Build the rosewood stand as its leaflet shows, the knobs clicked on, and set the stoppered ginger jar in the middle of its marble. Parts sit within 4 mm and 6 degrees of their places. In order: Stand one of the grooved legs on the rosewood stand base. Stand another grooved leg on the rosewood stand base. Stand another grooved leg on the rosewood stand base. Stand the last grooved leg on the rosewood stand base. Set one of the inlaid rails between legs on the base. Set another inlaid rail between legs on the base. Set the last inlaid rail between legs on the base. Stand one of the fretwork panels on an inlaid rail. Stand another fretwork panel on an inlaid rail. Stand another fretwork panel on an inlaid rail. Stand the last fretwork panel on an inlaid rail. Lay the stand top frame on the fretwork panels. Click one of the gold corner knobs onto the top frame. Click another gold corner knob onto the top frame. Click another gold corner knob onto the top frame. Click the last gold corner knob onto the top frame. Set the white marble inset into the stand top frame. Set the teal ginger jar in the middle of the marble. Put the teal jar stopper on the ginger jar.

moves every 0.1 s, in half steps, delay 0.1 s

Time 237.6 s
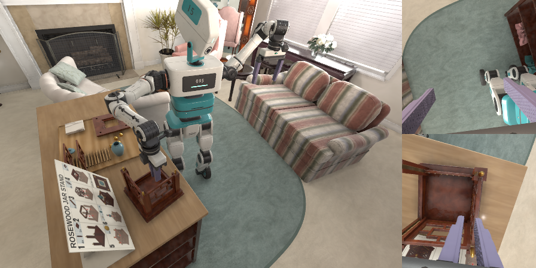C542 R460672370500600499564499423020e414619426 L595615492500600500407500464128e600568564

R407476537502536499500
R407478537502536499500
R405484538501536502500
R405490538501536502500
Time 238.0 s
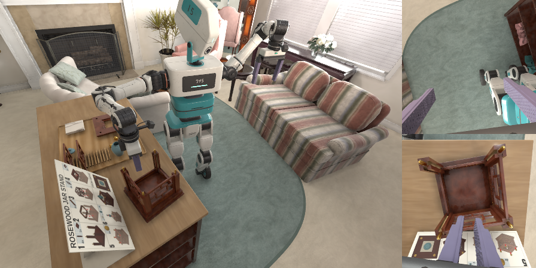C542 R439666378501600499540498409020e397618435 L595615492500600500407500464128e600568564

R404494536503536501500
R404498536502536499500
R405502538502536499500
R405506538501534502500
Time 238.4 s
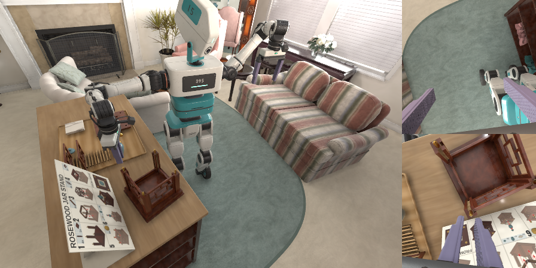C542 R420665385500600499517499401020e383620447 L595615492500600500407500464128e600568564

R406512535501534502500
R406518535502536499500
R407524537502536499500
R407524537501534502500
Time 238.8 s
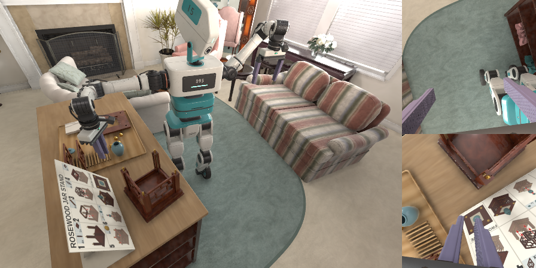C542 R396669394501600499486499401020e373623460 L595615492500600500407500464128e600568564

R407524537501534502500
R408524535501534502500
R406526535500536500500
R407526537500536500500
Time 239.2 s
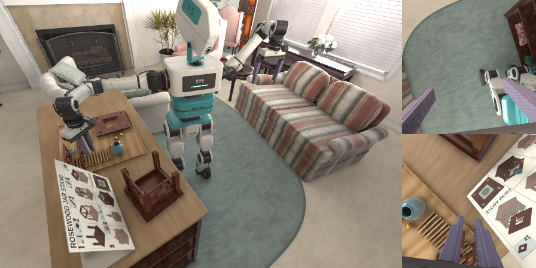C542 R376674402500600500460500408020e368625473 L595615492500600500407500464128e600568564

R407524537501534502500e490512541 Le500498500
R408524535499534503500
R408524535498534501500
R407526537500536500500
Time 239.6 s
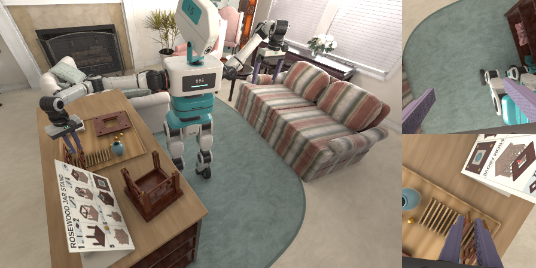C542 R355680410500600499437499422020e365627482 L595615492500600500407500464128e600568564

R407524537501536502500
R410526535501534502500
R419540531501530502500
R434552525501524502500
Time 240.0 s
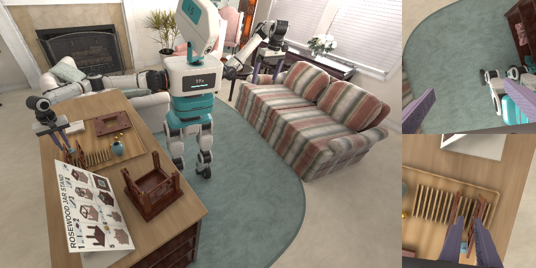C542 R337685417500600500420500440020e364627486 L595615492500600500407500464128e600568564

R460558514499514503500
R485556506498506501500e500512500
R496534502
hold
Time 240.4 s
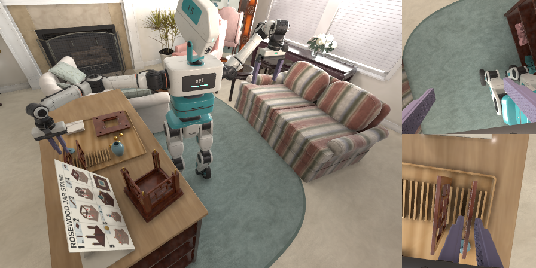C542 R327698421500600500413500450020e364628486 L595615492500600500407500464128e600567564

R500500500
hold
R500502500
R500516500
R500532500
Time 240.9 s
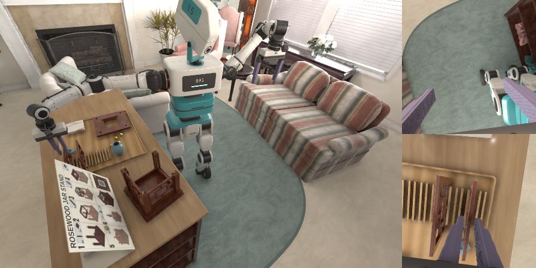C542 R327699420500600500413500450020e364629486 L595615492500600500407500464128e600567564

R500538500
R500534500501498502500
R498520501
R500506500
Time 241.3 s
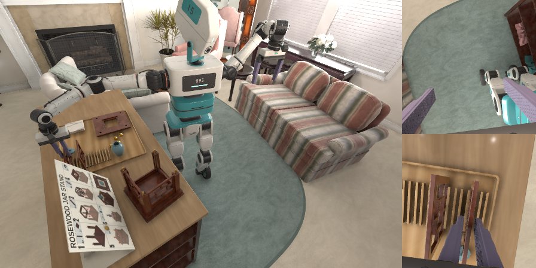C542 R327705421500600500414500450020e364629485 L595615492500600500407500464128e600567564

hold
R500500500500502500480
hold
hold
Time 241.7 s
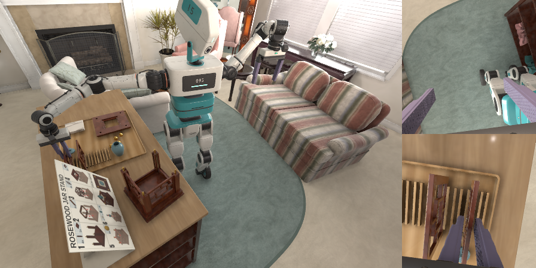C542 R327707421499600500413499450020e364629485 L595615492500600500407500464128e600567564

hold
hold
hold
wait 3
Re499490498
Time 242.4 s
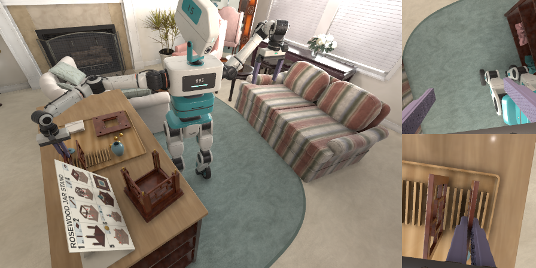C542 R327707421499600500413499450007e364629485 L595615492500600500407500464128e600567564

Re498480496
Re499476498
Re500480496 Le499500498
Re502478495
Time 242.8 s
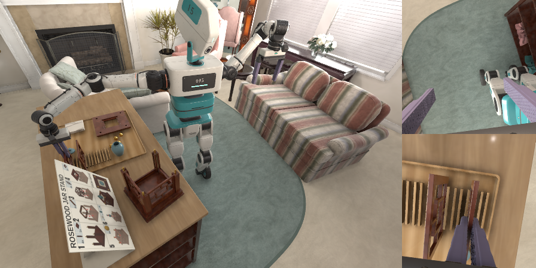C542 R327707421499600500413499450007e364626484 L595615492500600500407500464128e600567564

Re502480495 Le503498501
Re503482492
Re503482492
hold
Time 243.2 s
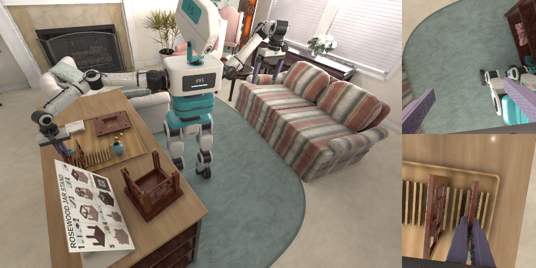C542 R327707420499600500413499450007e365621483 L595615492500600500407500464128e601567564

Re503482494
hold
Re503484494
Re505480493
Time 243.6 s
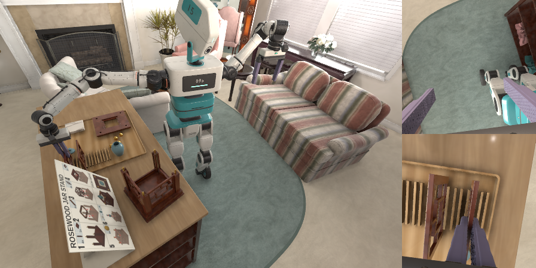C542 R327707421499600500413499450007e365618482 L595615492500600500407500464128e600568564

Re505480488
R502490499
R504458498500498500500e504474507
R510424497
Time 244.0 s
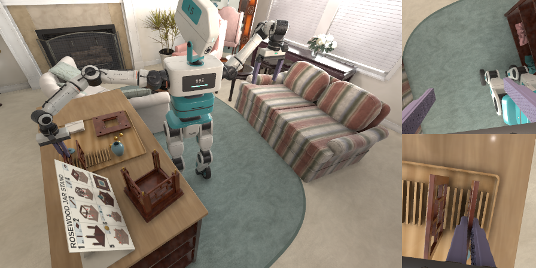C542 R327706421499600500413499450007e366614480 L595615492500600500407500464128e600568564

R521406498
R534402496
R542404494499498498500
R552410491
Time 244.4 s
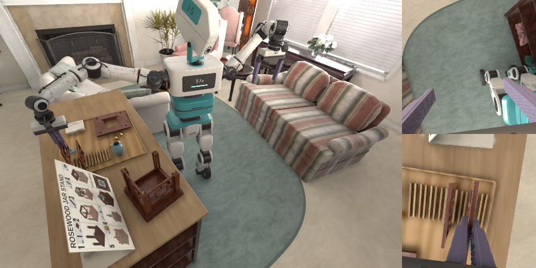C542 R333684420499600500414499449007e367606485 L595615492500600500407500464128e600568564

R570428488502496499500
R585448485502496499500
R595464482499496498500
R601474481499494498500e506480503
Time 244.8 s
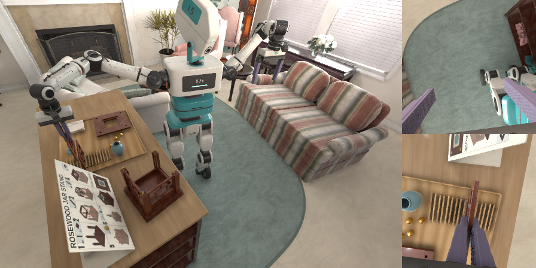C542 R349670417498600500415498447007e369599489 L595615492500600500407500464128e600568564

R603478482501494497500e506484495
R605478481501496497500e505492488
R605480481501496497500e504498482
R603478482499494498500
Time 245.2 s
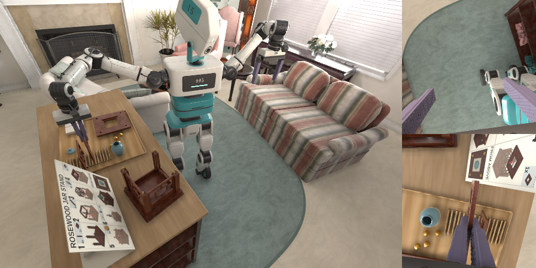C542 R369665413498600500417499444007e370595489 L595615492500600500407500464128e600568564

R603478482499494498500
R605478481501496497500
R605480481501496497500e511504452
R603480481501494497500e517492451
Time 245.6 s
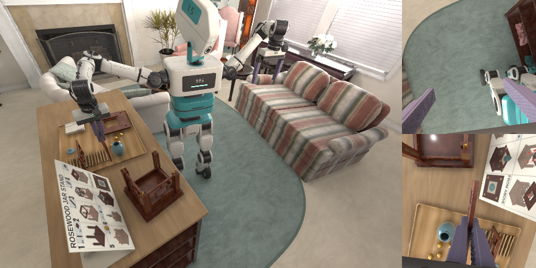C542 R395659409498600500420499440007e371596481 L595615492500600500407500464128e600568564

R603480481499494498500e527476452
R605482481499496498500e536464452
R605482481498496496500e545458452
R604484480498494496500e554452456
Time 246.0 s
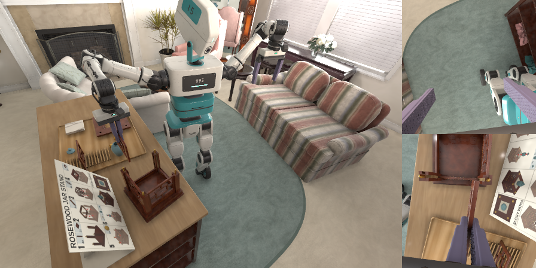C542 R418655406498600500422499437007e378590470 L595615492500600500407500464128e600567564

R604484480
R606484479499496498500
R606484479499494498500
R606486479498494496500e568478453
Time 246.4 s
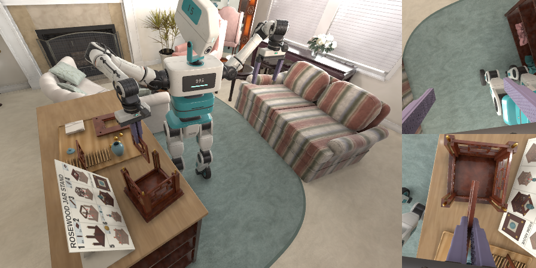C542 R441652402498600500425499434007e392579460 L595615492500600500407500464128e600568564

R603494481498494496500e556502446
R594504481e547518444
R569518485499498498500e532524454
R542526490499498498500e517524468
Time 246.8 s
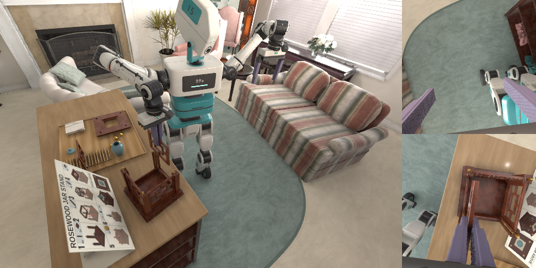C542 R461651399498600500427499432007e406578448 L595615492500600500407500464128e600568564

R520518494
hold
hold
hold
